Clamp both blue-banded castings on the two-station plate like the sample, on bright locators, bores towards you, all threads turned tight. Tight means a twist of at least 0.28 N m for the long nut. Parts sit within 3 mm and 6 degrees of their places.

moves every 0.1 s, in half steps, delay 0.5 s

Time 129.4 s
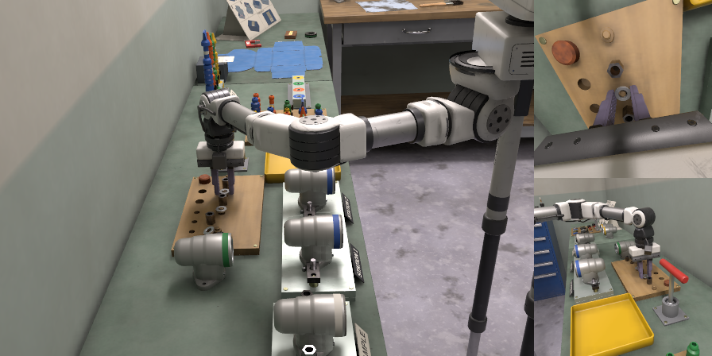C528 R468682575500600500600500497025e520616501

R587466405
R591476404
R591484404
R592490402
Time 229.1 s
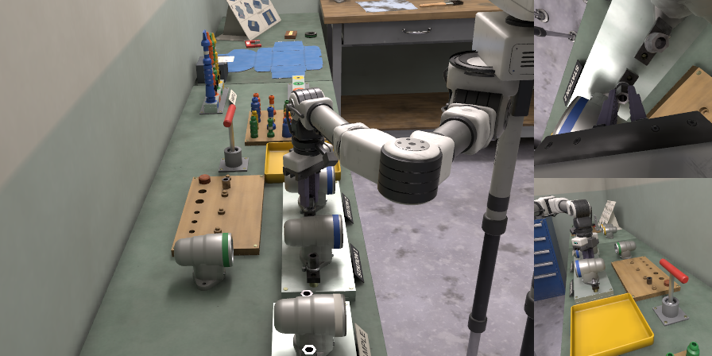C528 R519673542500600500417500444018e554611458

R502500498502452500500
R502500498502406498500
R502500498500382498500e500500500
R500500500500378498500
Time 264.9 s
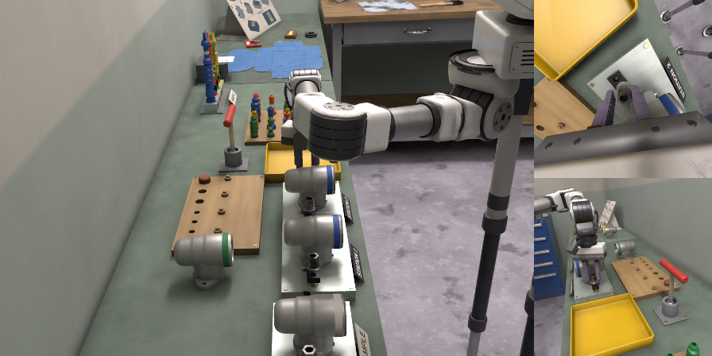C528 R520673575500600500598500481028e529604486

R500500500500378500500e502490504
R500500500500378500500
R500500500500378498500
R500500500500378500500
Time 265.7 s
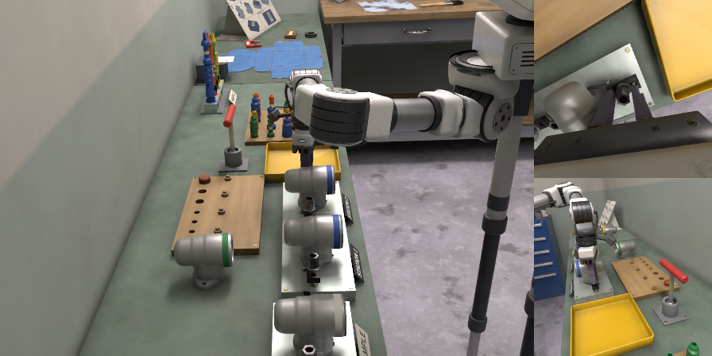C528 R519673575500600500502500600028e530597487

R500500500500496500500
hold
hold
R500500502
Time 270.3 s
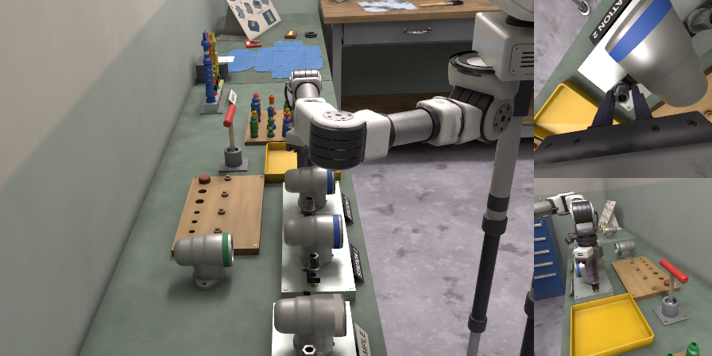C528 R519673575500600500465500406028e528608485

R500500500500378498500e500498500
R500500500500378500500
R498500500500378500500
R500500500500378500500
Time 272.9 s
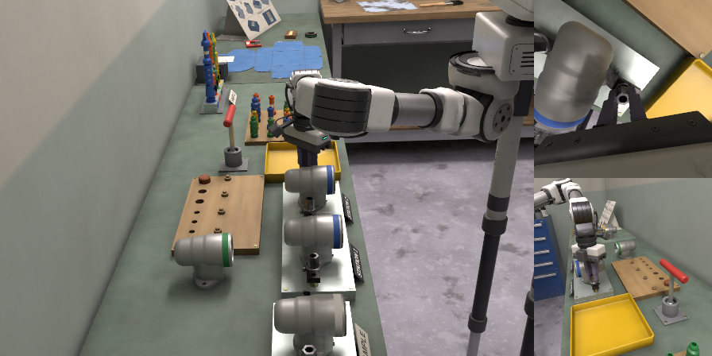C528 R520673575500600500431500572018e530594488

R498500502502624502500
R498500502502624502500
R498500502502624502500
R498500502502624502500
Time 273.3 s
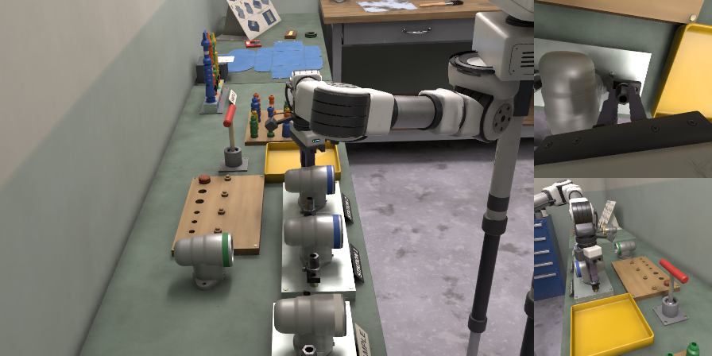C528 R520673575500600499489501599018e529598487

R498500502502624502500
R498500502502624502500
R498500500502622502500
R498500500502622500500
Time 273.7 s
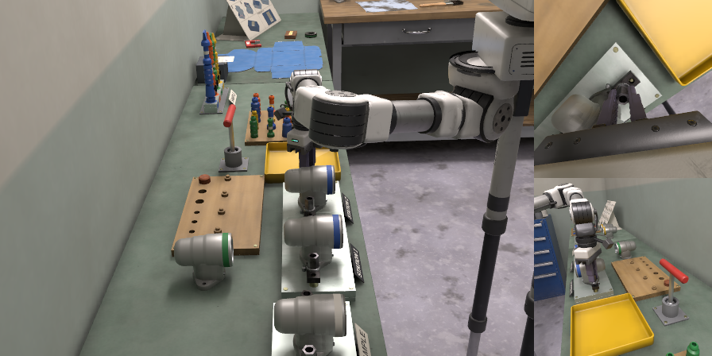C528 R520674575500600499577500564018e529601487

R498500500502622500500
R498500502502624500500
R498500502502624500500
R498500502502622500500
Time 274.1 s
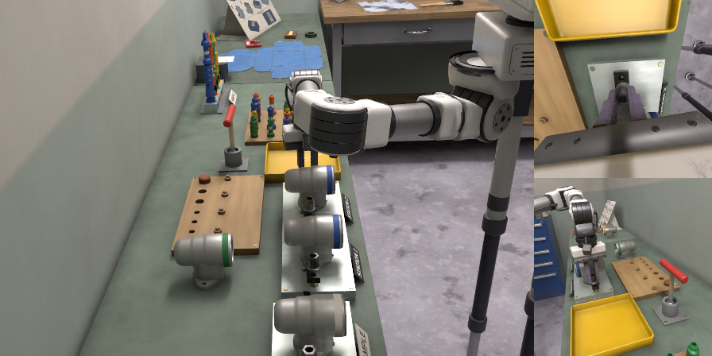C528 R520674575500600499600500492018e529603486

R498500500502622500500
R496498500502622500500
R496498500502624500500
R498498502502622500500
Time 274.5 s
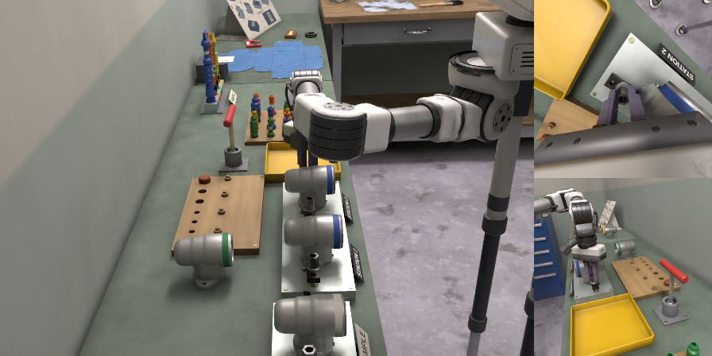C528 R520674575500600499558499419018e528606486

R498498502502622500500
R498498502502622500500
R496498500502616500510
R496498500502574500500
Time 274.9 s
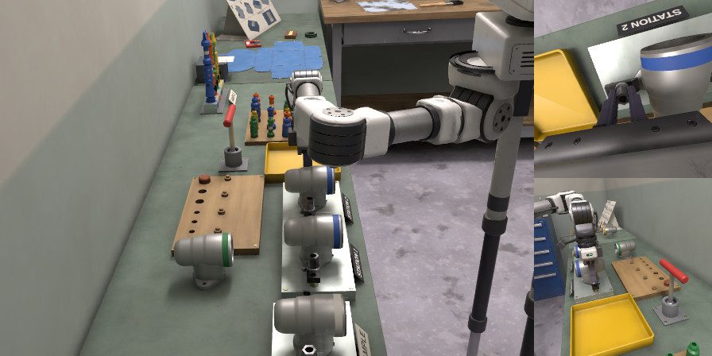C528 R520674575500600499475499403018e528608486

R496498500502530500500
hold
hold
hold
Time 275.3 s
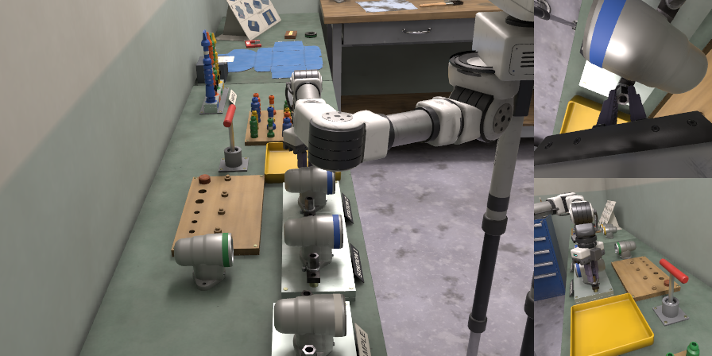C528 R520674575500600499406500466018e528610486

R500500500
hold
R502500500500492500500
R500500500500452500500
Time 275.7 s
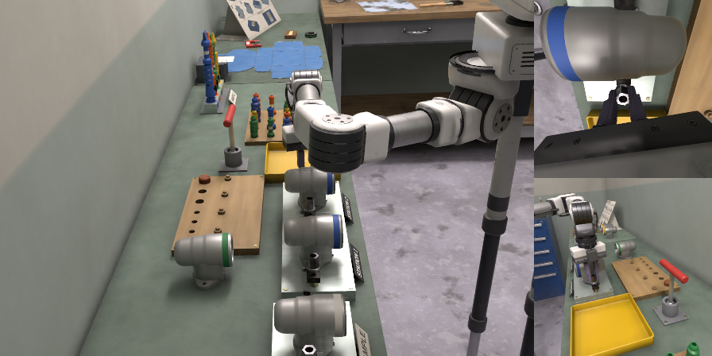C528 R520674575500600499402500479021e528610485

R500500500500406500500e500498500
R500500500500382500500
R500500500500378498500
R500500500500378498500
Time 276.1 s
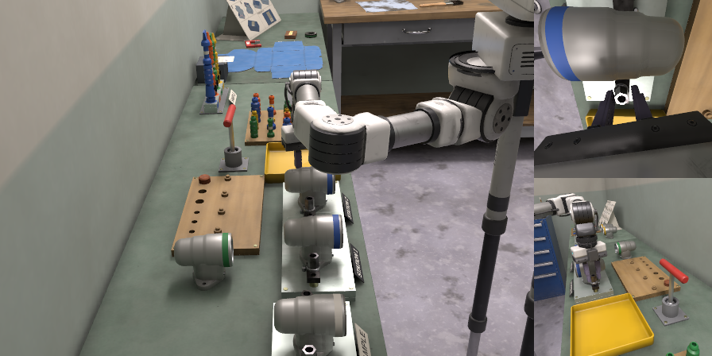C528 R519674575500600500403500476028e528610485

R500500500500378498500
R502500500500378500500e500496502
R500500500500378500500
R500500502500376498500
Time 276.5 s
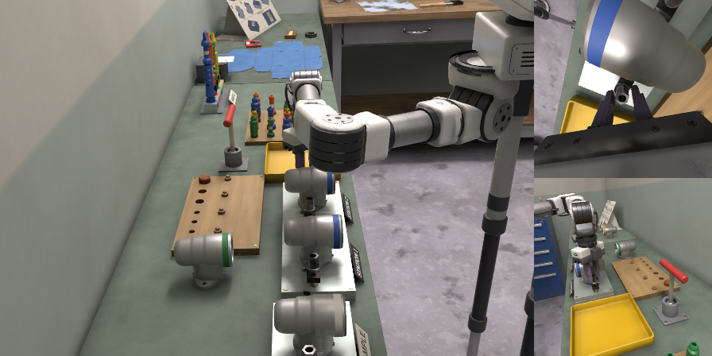C528 R519674575500600500436500423028e528609485

R500500500500376498500
R500500500500378498500
R500500500500378500500
R500500500500378500500e500496500
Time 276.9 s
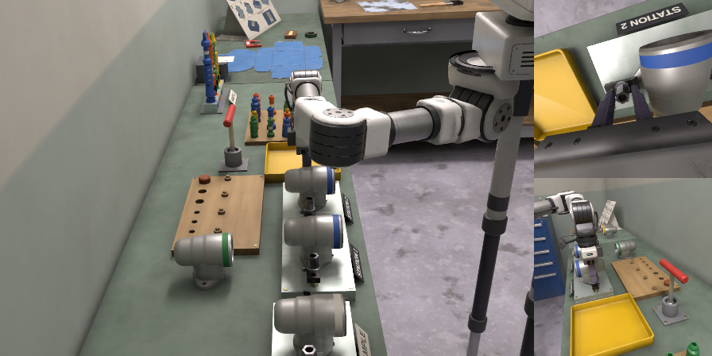C528 R520674575500600500528500404028e528607486

R500500500500378500500
R500500500502378500500
R500500500500376500500
R500500500500376498500
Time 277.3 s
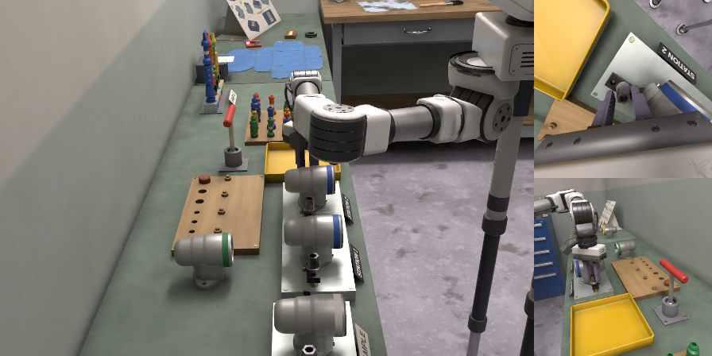C528 R519674575500600500587499450028e529604486

R500500500500378498500
R500500500500378500500
R500500500500378500500
R500500500500378500500e502488502
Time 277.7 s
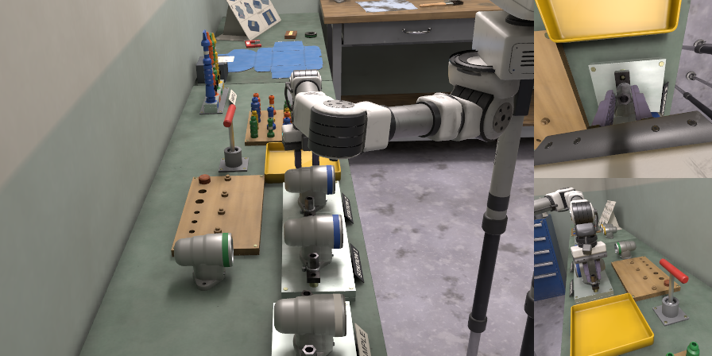C528 R519674575500600500594500534028e529602486

R500500500500378498500
R500500500500376498500
R500500500500384500472
R502500500500426500500
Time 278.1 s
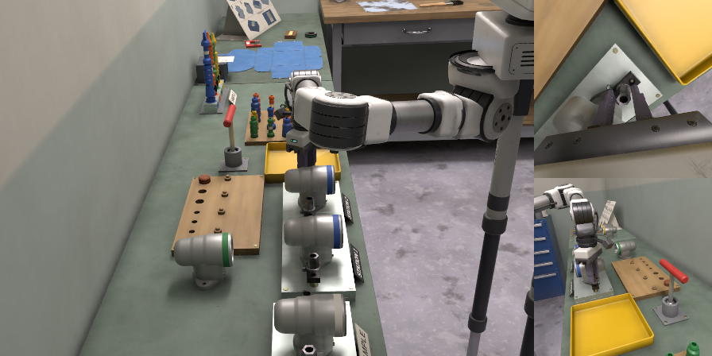C528 R519674575500600500534500594028e529599487

R502500500500472500500
hold
R498500500500500500500
hold
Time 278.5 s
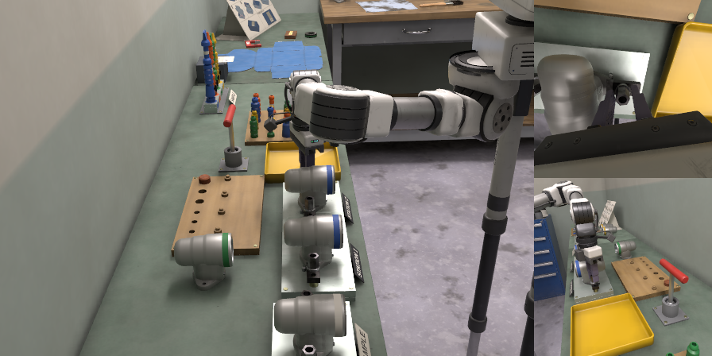C528 R519674575500600500450500587028e530595488

R498500502
hold
hold
hold
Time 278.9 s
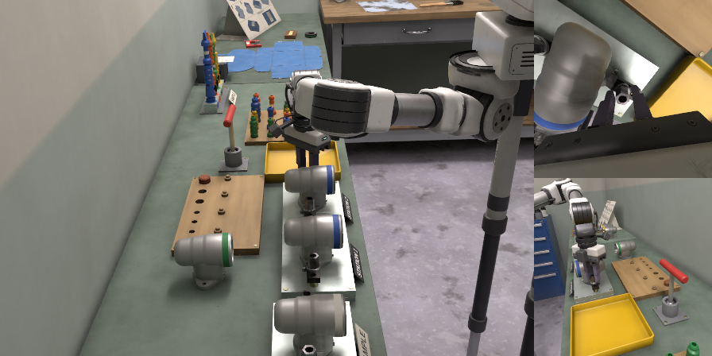C528 R520674575500600500432500574021e530595488

R498500502500548500500
R498500502500596502500
R498500502502622502500
R498500502500624502500e497524492
R498500502500624502500
R498500502502624502500
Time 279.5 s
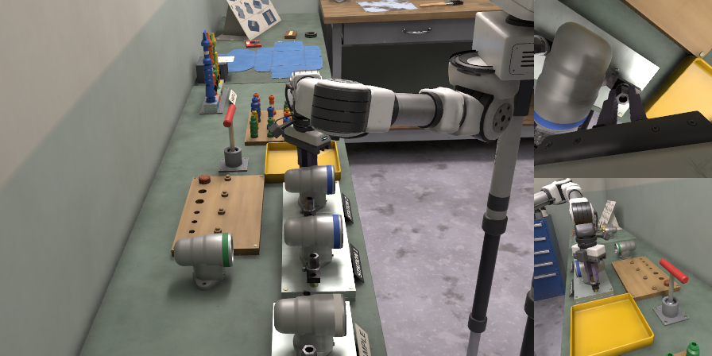C528 R520674575500600500449500586018e530595488

R498500502502624502500
R498500500502624502500
R498500500502622502500
R498500500502622502500
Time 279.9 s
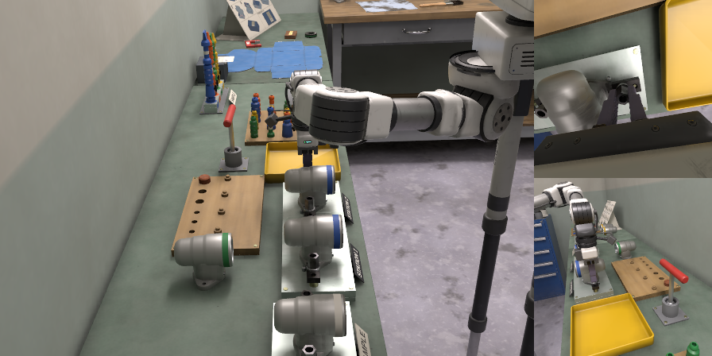C528 R520674575500600499533500594018e529599487

R498500502502622502500
R498500502502622502500
R498500500502622502500
R498500500502624502500
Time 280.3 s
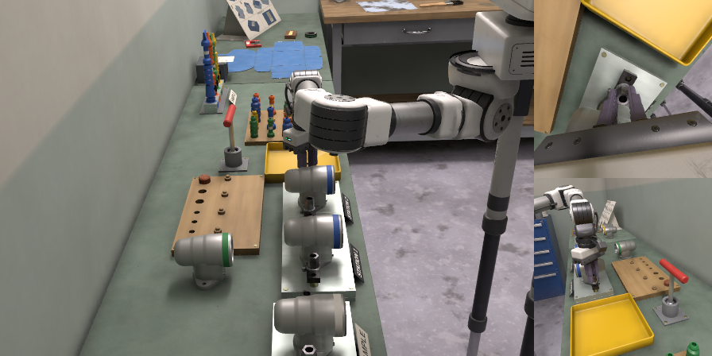C528 R520674575500600499594500535018e529602487

R498500500502624500500
R496500500502622500500
R496500500502622500500
R496500500502622500500
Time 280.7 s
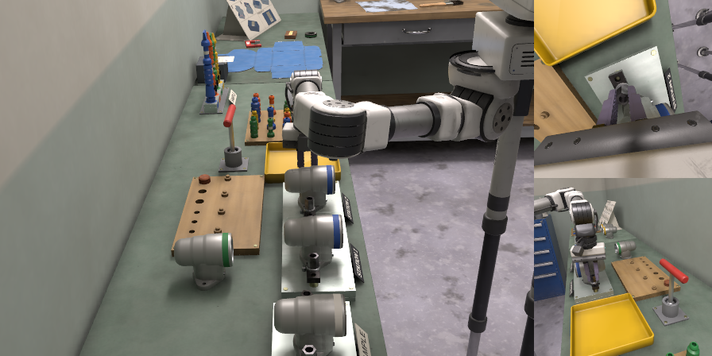C528 R520674575500600499592499461018e528604486

R496498500502622500500
R496498502502622500500
R496498502502622500500
R496498502502622500500
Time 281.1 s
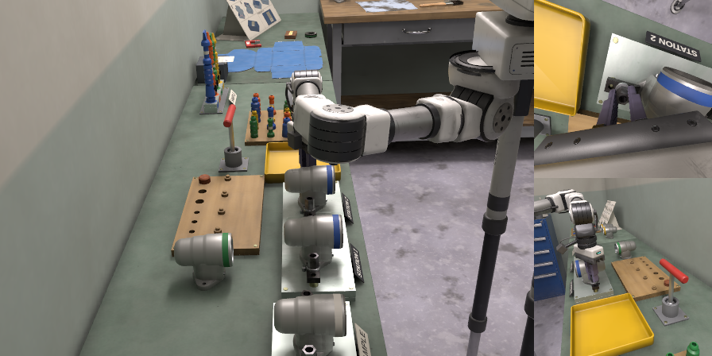C528 R520674575500600499518499402018e528606486

R496498500502622500500
R496498500502614500510
R496498502502574500500
R496498502502530500500
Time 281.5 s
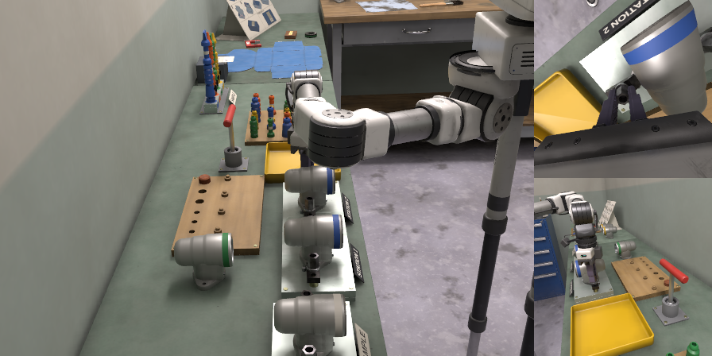C528 R520674575500600499445499416018e528608486

hold
R500500500500492500500e500506496
R502500500500450500500e500504496
R502500500500406500500
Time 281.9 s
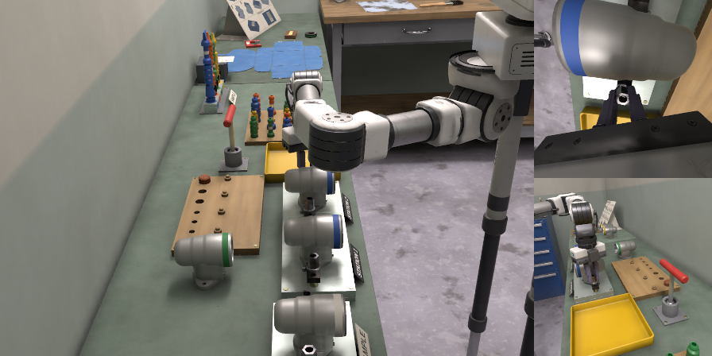C528 R520674575500600499403500475018e528610486

R500500500500382498500
R500500500500378498500
R500502500500378498500e500496500
R500502500500378500500
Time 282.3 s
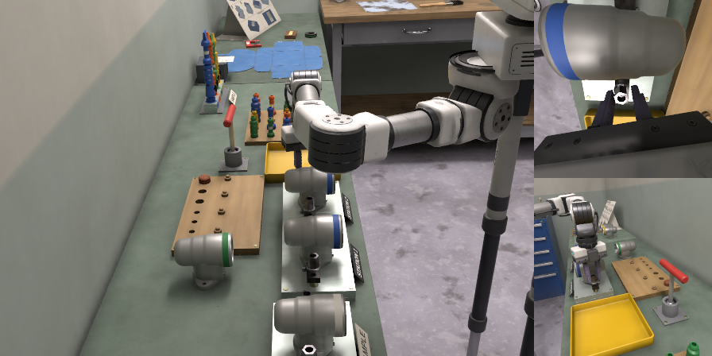C528 R519674575500600500406500465028e528610485

R500500500500378500500
R500500500500378500500
R500500500502378498500
R500500500502378498500e502498500
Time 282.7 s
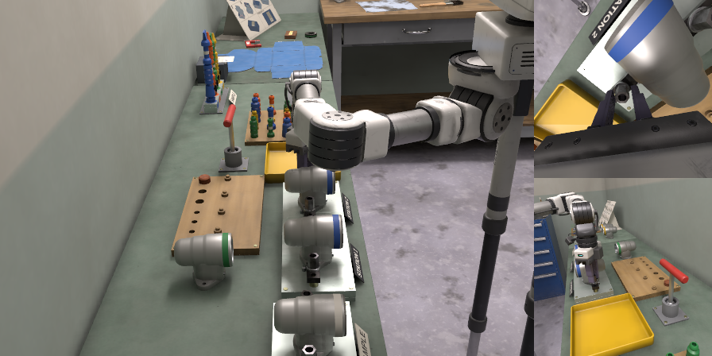C528 R519674575500600500464500407028e528608486

R500500500500376498500
R502500500500376500500
R500498500500378500500
R500498500500378500500
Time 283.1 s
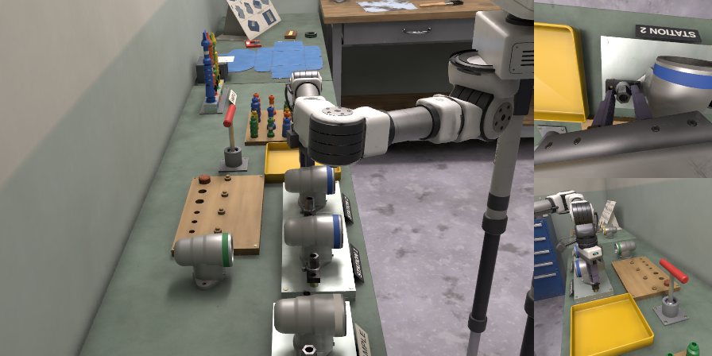C528 R519674575500600500557500418028e528606486

R500500500500378498500e502490498
R500502500500378498500
R500500500500376498500
R500498500500376500500e500490504
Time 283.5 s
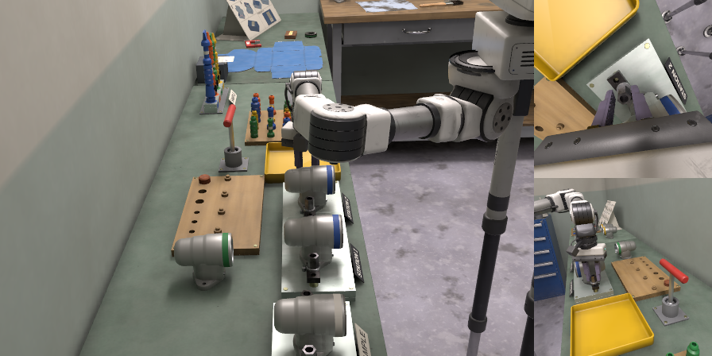C528 R520674575500600500598500481028e529604486

R500500500500378500500
R500502500500378500500
R500500500500378498500
R502500500500378498500
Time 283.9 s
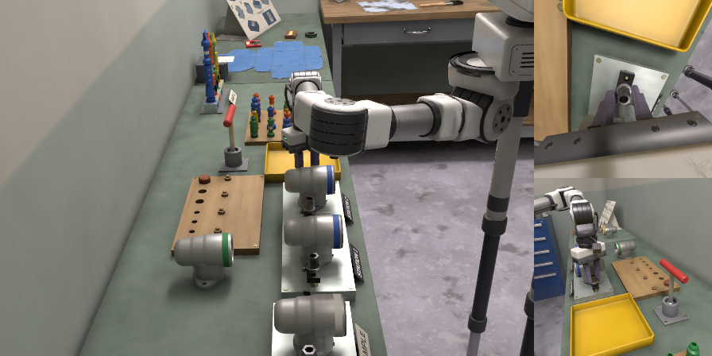C528 R519674575500600500570500571028e529602486

R500500500500378500500
R500500500500386500472
R500500500500426500500
R500500500500470500500
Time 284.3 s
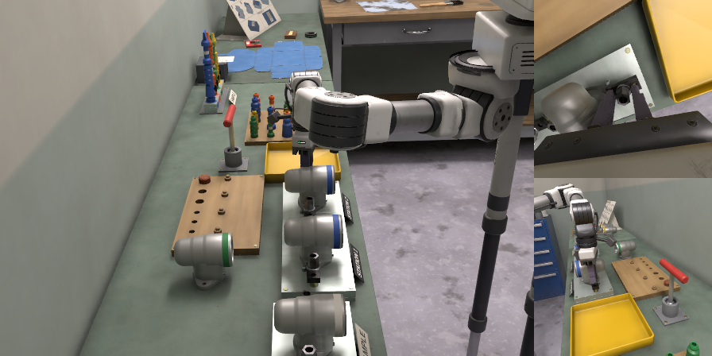C528 R519674575500600500502500600028e529599487

R500500500500494500500e500506496
hold
hold
hold
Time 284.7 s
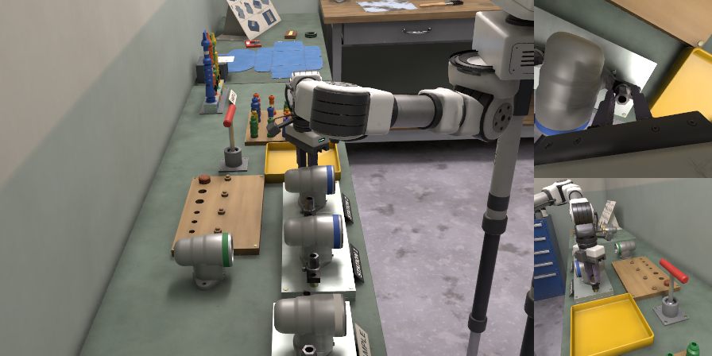C528 R519674575500600500434500575028e530595488

hold
R500500502500550500500
R498500502500598500500
R498500502500622500500
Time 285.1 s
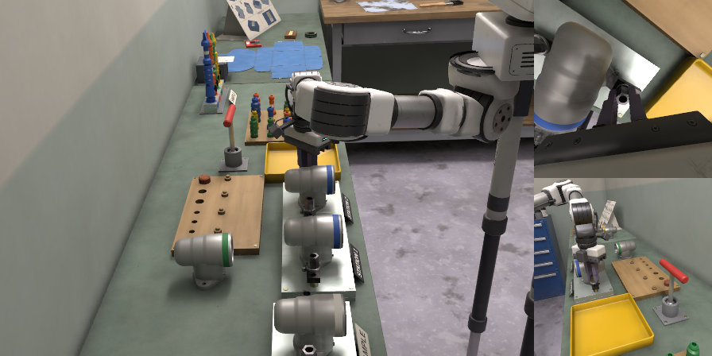C528 R520674575500600500432500573018e530596487

R498500502500624502500
R498500502502624502500
R498500502502624502500
R498500500502624502500
R498500500502624502500
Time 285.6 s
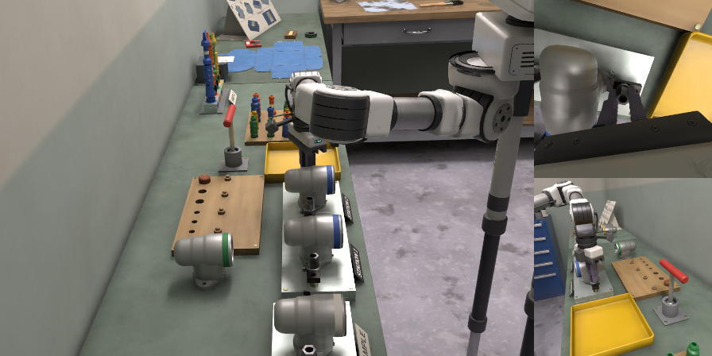C528 R520674575500600500490500599018e529598487

R498500500502622502500
R498500500502622502500
R498500500502622502500
R498500500502624502500
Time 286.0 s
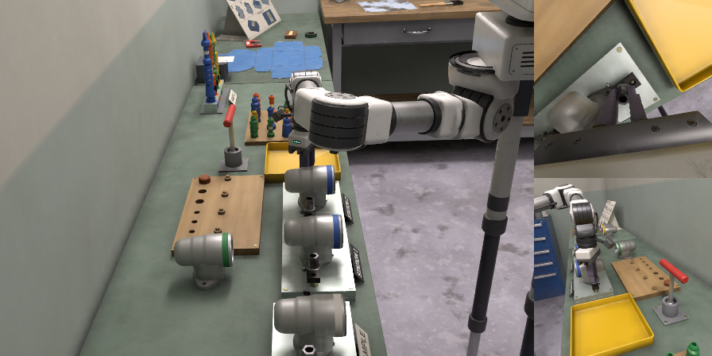C528 R520674575501600500562500578018e529601487

R498498500502624502500
R496498500502622502500
R496498500502622502500
R496498500502622502500
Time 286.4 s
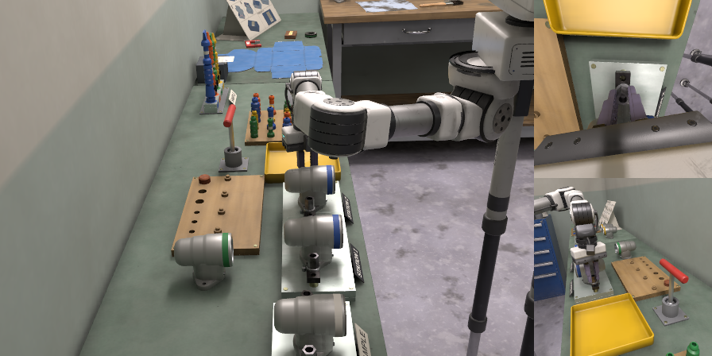C528 R520674575501600499600500503018e528604487

R496498500502622500500
R496498500502620500500
R496498500502610500500
R496498500502596500500
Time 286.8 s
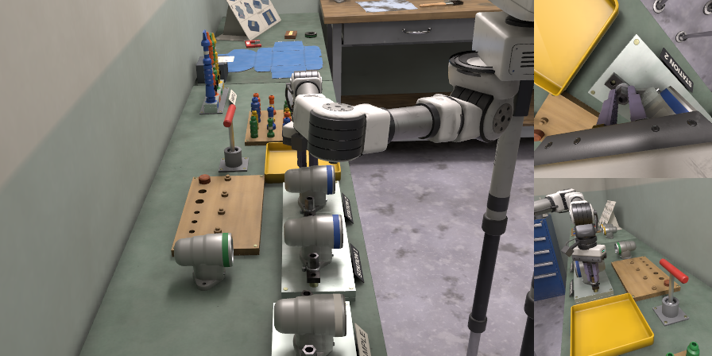C528 R520674575500600499566499425018e528606486

R496498502502580500500
R496498502502568500500
R496498502502556500500
R496498502502546500500
